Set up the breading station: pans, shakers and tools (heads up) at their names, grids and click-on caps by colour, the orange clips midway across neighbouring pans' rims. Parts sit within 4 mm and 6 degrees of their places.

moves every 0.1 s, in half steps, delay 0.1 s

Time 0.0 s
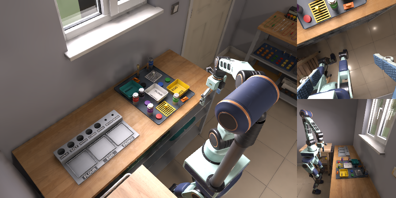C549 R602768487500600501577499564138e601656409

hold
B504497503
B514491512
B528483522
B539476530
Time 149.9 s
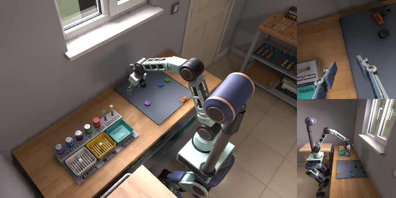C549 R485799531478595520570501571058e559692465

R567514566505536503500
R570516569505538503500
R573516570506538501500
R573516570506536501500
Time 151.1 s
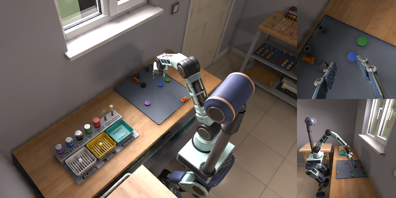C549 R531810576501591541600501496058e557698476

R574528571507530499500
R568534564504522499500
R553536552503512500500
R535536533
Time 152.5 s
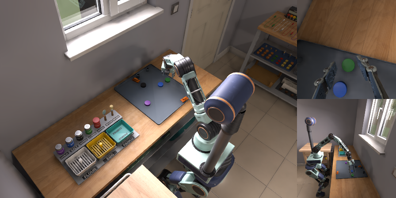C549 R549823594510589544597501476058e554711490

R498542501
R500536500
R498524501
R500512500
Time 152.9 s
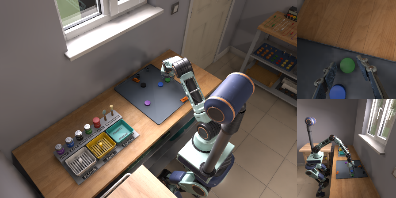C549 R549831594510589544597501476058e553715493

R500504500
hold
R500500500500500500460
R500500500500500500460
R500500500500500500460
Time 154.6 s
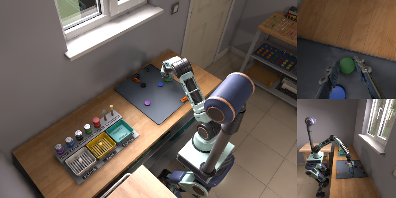C549 R549832594510589544597501476043e553715493

R464448462500496500500
R446448446500490500500
R435452434499484498500
R428462427499478498500
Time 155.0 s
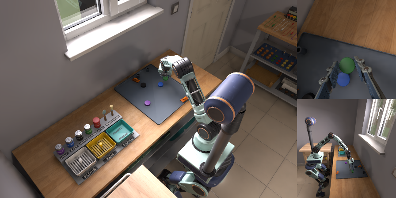C549 R542820587508589545598502479043e552707484

R424468426499472498500
R425472427497468500500
R424474426498466501500
R424476426500466500500
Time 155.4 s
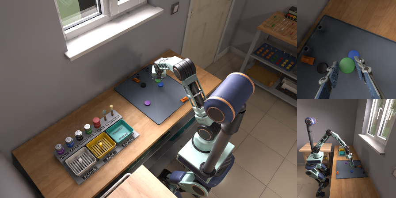C549 R526813571500589545600501499043e552699472

R422478424500468500500
R422478424499468498500
R422480424497466500500
R422480424498466501500
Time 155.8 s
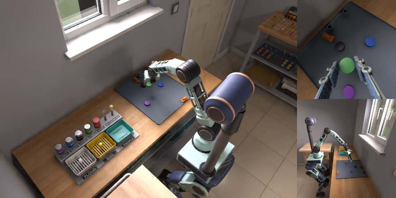C549 R509807554489589544597500524043e555693463

R425480424498468501500
R422478424500468500500
R422478424500466500500
R419478424500466500500
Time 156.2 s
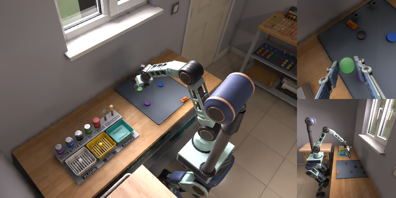C549 R492803538479589539588500547043e557690457

R422478424498466501500
R422480424497466500500
R424478426500468500500
R422478424500468500500
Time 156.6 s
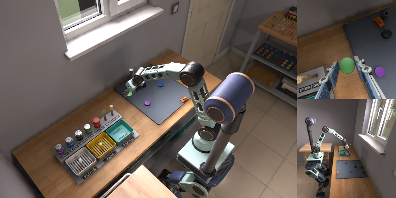C549 R475798521470590533573500568043e557689454

R424478423498466501500
R421478423498466501500
R424478426498468501500
R421478423500466500500
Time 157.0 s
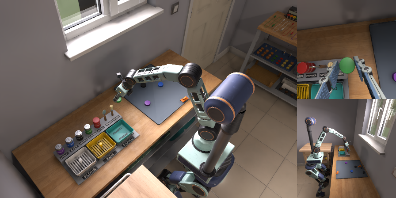C549 R458793504463590524555500584043e555690453

R422478424500466500500
R421482423498466501500
R422486424498468501500
R423490421500468503500
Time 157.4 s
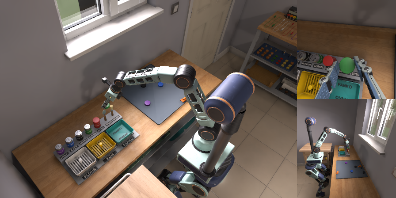C549 R441789487459590514532500595043e548694453

R423498421500470503500
R424514426498474501500
R429532432500480500500
R443550446
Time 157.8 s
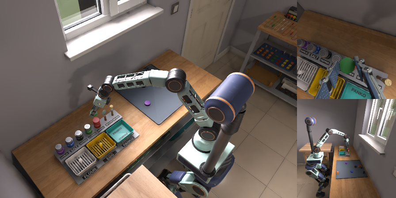C549 R426788472456590505513500599043e538701453

R462560464500496503500
R482554484
R495540494
R500520497
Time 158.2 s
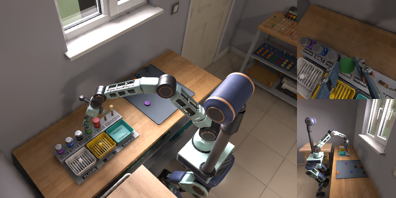C549 R415800462456590502505500600043e529709452

hold
hold
hold
hold
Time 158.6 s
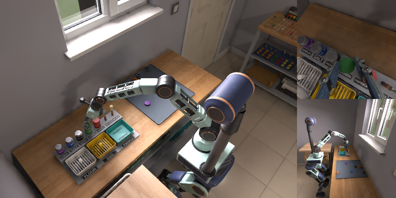C549 R415803462456590502505500600043e528709452

R498506501499500498500
R498510501499500496500
R500516500
R502516499
R500520500
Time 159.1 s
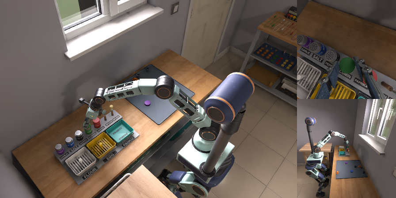C549 R415805462457590501505501600043e527711452

R500522500
R500526500
R500526500
R500528500
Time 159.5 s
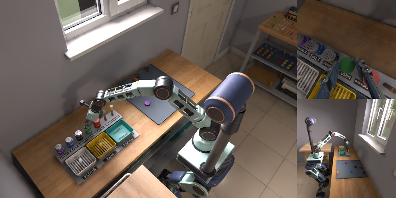C549 R415809462457590502505501600043e526712452

R500538500
R500538500
R500536500
R500524500
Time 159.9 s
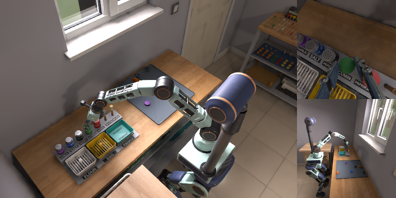C549 R415809462455589502505501600043e526712452

R500510500
R500496500
R500486500
R500482500
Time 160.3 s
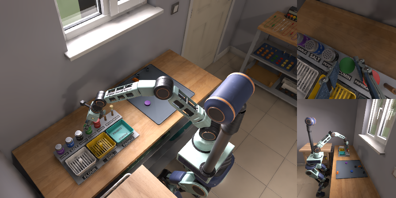C549 R415809462457590502505501600043e526712452

hold
hold
hold
R500508500
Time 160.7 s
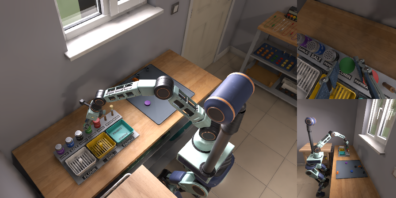C549 R415807462457590502505501600043e527712452

R500516500
hold
R500504500500500500510
hold
